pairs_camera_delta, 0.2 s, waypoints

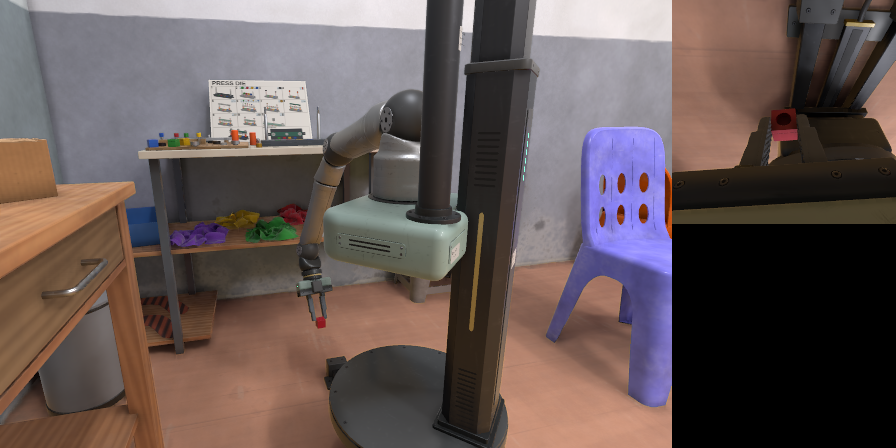R -56 303 1222, 18 96 -20, 93 -10 35, 26. Base. Camera 876, -1 -97 -26

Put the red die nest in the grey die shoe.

position x=+0 y=-15 z=-4 grip=-26 | base forward=+0 left=+0 turn_left=+0.0
